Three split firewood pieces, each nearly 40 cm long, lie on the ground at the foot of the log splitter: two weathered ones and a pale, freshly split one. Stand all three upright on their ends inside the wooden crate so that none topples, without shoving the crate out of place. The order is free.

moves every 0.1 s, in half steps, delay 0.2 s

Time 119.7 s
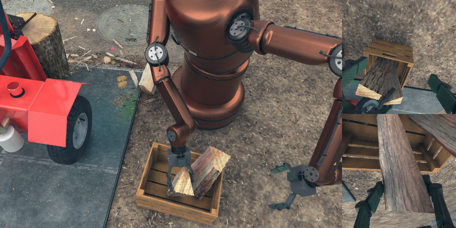C555 R532778346513583445598499522079e498693463 L622744334466593509474500403138e636612381

R485508522e462516506
R485510519e473512503
Re489504498
Re503500494
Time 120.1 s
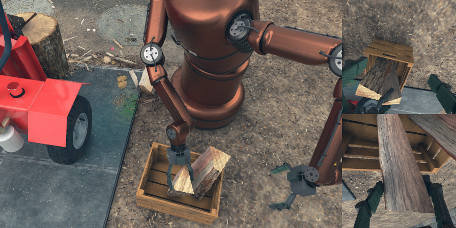C555 R532777348513581443598499522079e493696465 L622744334466593510474500403138e637612382

Re504498493 L501500501
Re505500494
Re504502496
Re504504496
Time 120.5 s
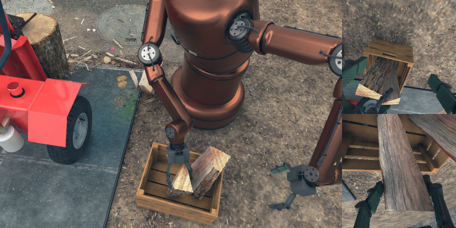C555 R531777349514581443598499522079e491696465 L622743334466593510474500403138e637612382

Re504504496
Re504504496
R500492503499500499500
L499498499
hold
L499496501
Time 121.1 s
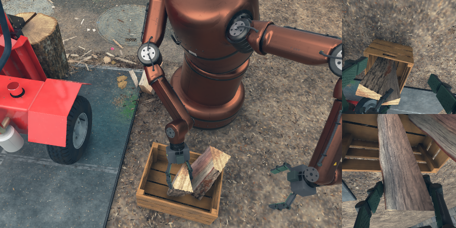C555 R531777349514581443598499522078e490696465 L622744334466593510474500403138e636612382

R500490503
hold
hold
R499490501497500497500
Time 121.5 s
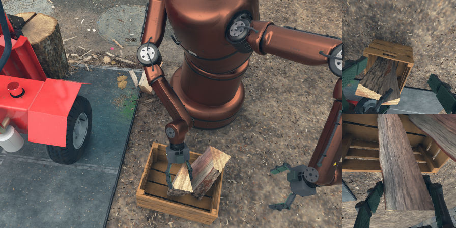C555 R531777349514581443598499522078e490696466 L622744333466593510474500403138e636612382

hold
hold
hold
hold
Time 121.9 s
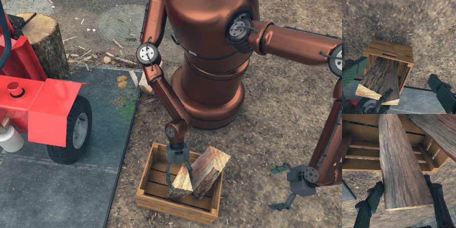C555 R531777349514581443598499522078e489696466 L622744333466593510474500403138e637612382

R503500500500500500529
hold
hold
hold
hold
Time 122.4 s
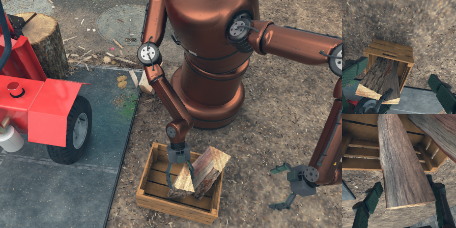C555 R532776349514581443598499522089e490696465 L622744334466593509474500403138e637612382

hold
hold
hold
hold
hold
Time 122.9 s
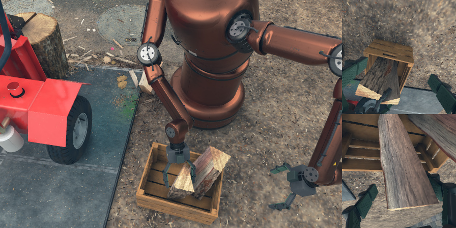C555 R531777349514581443598499522108e490696466 L622744334466593510474500403138e636612382

hold
R495502506503500500500
R491500510506502500500
R489476517
R490448523
R490426532
R489420542e417480514
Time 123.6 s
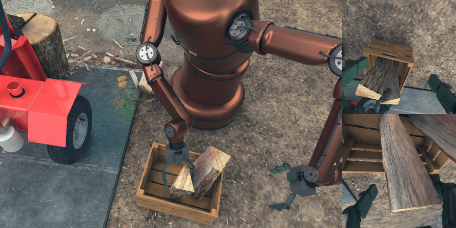C555 R530776351514582445598498521108e488696466 L622744334466593510474500403138e636612382

R489420560503500500500
R484422580506500500500
R479432600507500498500
R475444613510502498500
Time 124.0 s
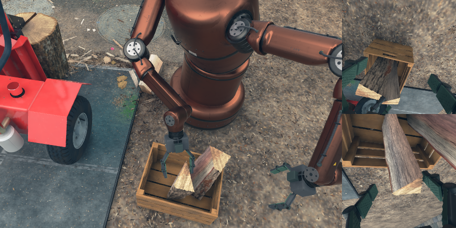C555 R528763358513582445598498521108e473693469 L622744334466593510474500403138e636612382

R472456620513502498500e412492552
R466464623514502499507e417488552
R456478622517502499500e421488557
R448494623521504498512e426490563
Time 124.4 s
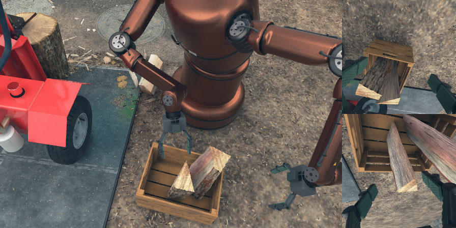C555 R524752377513585449598496519108e456692478 L622744334466593510474500403138e636612382

R439510617522506496500e431492567
R434524613525506496505e437492569
R429536608525504496500e441494571
R427544604527504497507e447492570
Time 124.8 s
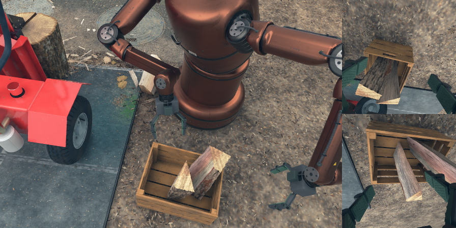C555 R515750398513589457598493517120e443691489 L622744334465593510474500403138e636612382

R427550604528506496500e452494570
R430554601528506496507e459494568
R431554602530506497500e463494567
R435556603530506497505e467492562
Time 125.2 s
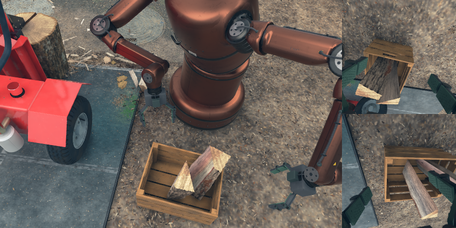C555 R502757417514595471599489512130e433690502 L622744334466593510474500403138e636612382

R443554607531508496500e472490558
R447552611534508496500
R453550614534508496500
R454550615534508496500
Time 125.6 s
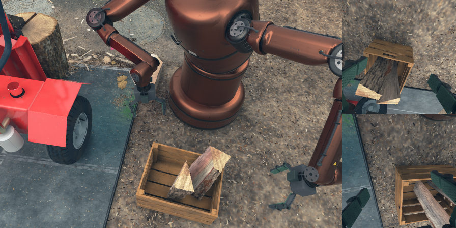C555 R491767436516598487599485506138e426689515 L622744334466593510474500403138e636612382

R459552617532508497500
R461552616532508497500
R467554616532506497500
R469554618532506497500e495502541
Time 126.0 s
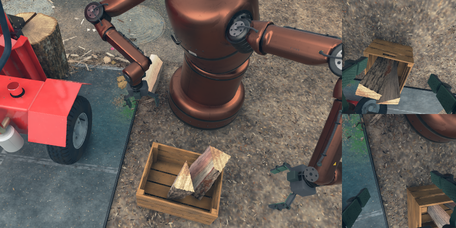C555 R482776456519598506598482497138e423688525 L622744334466593510474500403138e636612382

R474556617531506496500e496504540
R477558617528506496500e499508543
R481560616527506497500e503514544
R484562615524506497500e505516545
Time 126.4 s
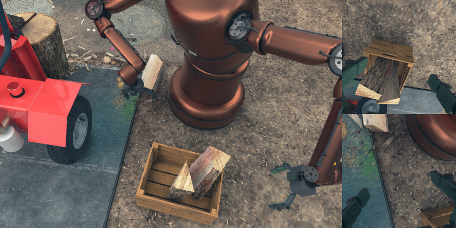C555 R476786478521595524598481489138e422689534 L622744334466593510474500403138e636612382

R490564612521506498500
R495566615518504498500
R500568613515504498500
R504568612514502499500
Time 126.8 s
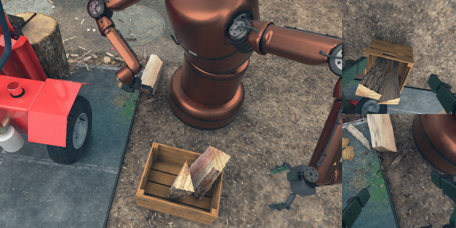C555 R474797498525589538596481482138e423692542 L622744334466593510474500403138e636612382

R506570609511502499500
R510568604510502501500
R510560593508502500500
R508550578508502500500
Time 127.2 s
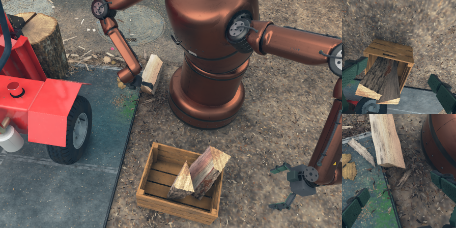C555 R474810519527585545596481479138e426697551 L622744334466593510474500403138e636612382

R504536555
R503524535e506506508
R501512517
hold
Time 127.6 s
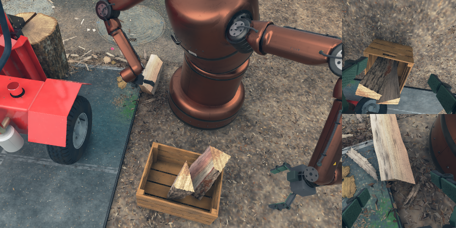C555 R475820533528582549596482477138e429701557 L622744334466593510474500403138e636612382

R500500500500500500500
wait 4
R501500499
hold
hold
hold
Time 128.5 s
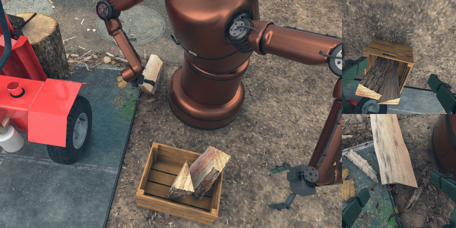C555 R476821535528582550596482477138e429701557 L622744334466593510474500403138e636612382

R502508504500500500494
R505518510
R510536522
R513550531499498501500
R517562540497498503500
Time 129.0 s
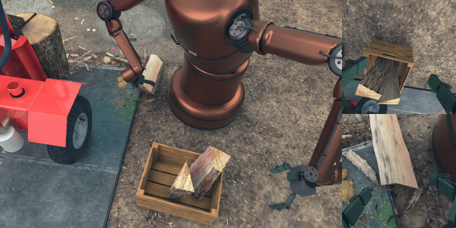C555 R476823536528582550595482477132e430702557 L622744334466593510474500403138e636612382

R519568542
R517562537496500502500
R514554532497500500496
R514544526
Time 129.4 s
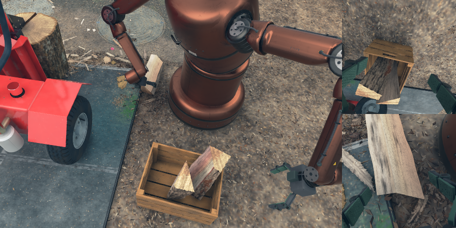C555 R479834543527583549596483477132e435708559 L622744334466593510474500403138e636612382

R511540524499500501495
R512532519
R509524514e511512497
R505514510
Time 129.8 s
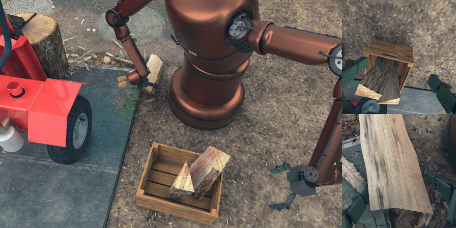C555 R482843548527583549596482477126e440713560 L622744334466593510474500403138e636612382

hold
hold
hold
R506504503501500496460
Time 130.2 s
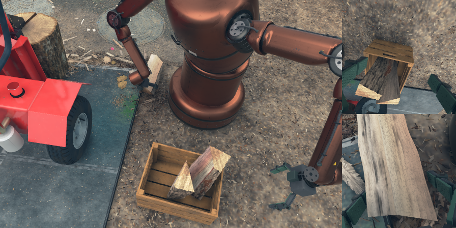C555 R482845549525584548596484478127e441714560 L622744334466593510474500403138e636612382

R506504503501500496460
R506504503500500494460
R510504504498502493460
R514506505498502493460
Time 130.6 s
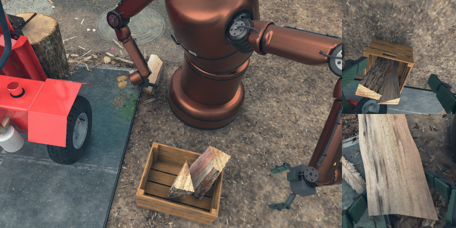C555 R481844549523584549597486478121e441714559 L622744334466593510474500403138e636612382

R516508506500502492460 L500498500
R513512506499502489460
R508514510501500490460
R506514511500500492460
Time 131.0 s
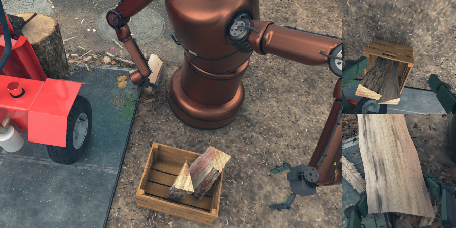C555 R482843548523584549597487478103e440714560 L622744334466593510474500403138e636612382

R503516511500500492460
R502516513500500494490
R502516513500500494490
R502516513500500494490
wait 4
R501512511e512506511 L500492500
R498498509e528498528 L500480500e510486507
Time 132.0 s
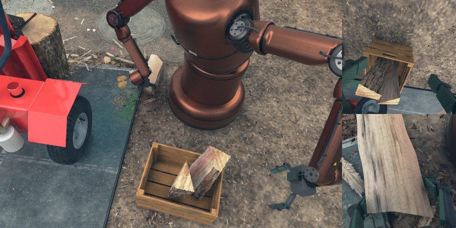C555 R482843548524584548596485478097e440714560 L622744334466593510474500403138e636612382

R496480507498500496500e543486545 L499462501499500501500e517468511
R495456506e549470553 L499444501e523454516
R495436506501500501490e548460554 L500434500e522446517
R497430503501500501490e543458545 L500440500e520450513
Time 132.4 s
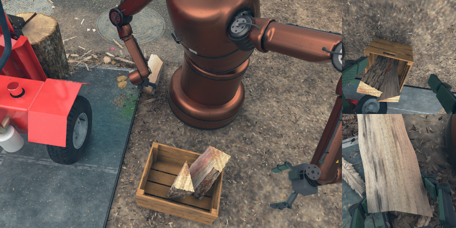C555 R482842548526584547596482478096e444713563 L622739333465593509474500403138e638609383

R501440499501498499490e542462531 L500448500e516454506
R501438496e539462525 L501454501e513456504
R504442496503500497500e545466522 L500458500e510458501
R504454496e552474515 L500470500501500499500e505464494
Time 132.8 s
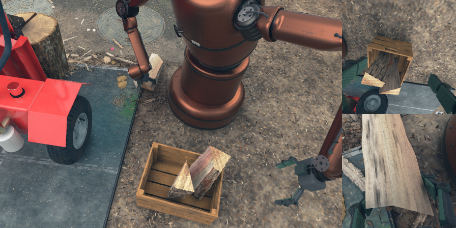C555 R482831550525585547596484478095e452706573 L622728333465593509474500403138e642600385

R506474497503502497500e550496508 L501486501e500480492
Re531506501
hold
L500500500
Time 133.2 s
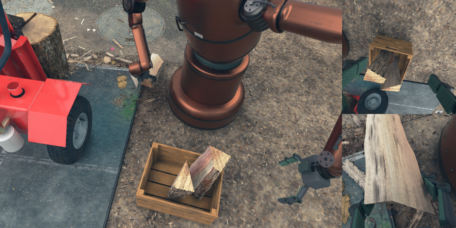C555 R482825550524585548596484479095e462701576 L622723334465593509474500403138e643594385

hold
hold
R501488496
R501482493499502499500
